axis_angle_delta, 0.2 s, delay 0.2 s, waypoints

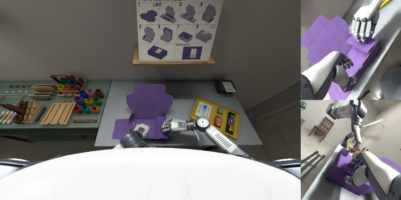R 306 -109 875, 3 52 -85, 3 85 52, 34, tips 15 23 124, 21 71 126, 4 73 126, -12 71 122, -28 74 109. L 268 38 897, -9 7 -99, -91 40 11, 33, tips 15 -23 124, 22 -70 125, 4 -70 125, -13 -71 121, -28 -73 110. Base. Head 0 57. Camera 119 0 1548, 54 0 -84, 0 -100 0

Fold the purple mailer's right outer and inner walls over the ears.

right position: 0.1 -0.1 -0.4; rotation: -0.78 0.58 -0.26 0.4; gripper: 3.3; thumb: 0.0 0.1 0.0; index: 0.0 0.0 0.0; middle: 0.0 -0.3 0.0; ring: 0.0 0.1 0.0; little: 0.0 0.0 0.0
left position: 2.0 3.0 1.0; rotation: 0.00 -0.33 -0.94 18.1; gripper: 3.2; thumb: 0.1 0.0 0.0; index: 0.0 0.0 0.0; middle: 0.0 0.0 0.0; ring: 0.0 0.0 0.0; little: 0.0 0.0 0.0
base: 0.0 0.0 0.0
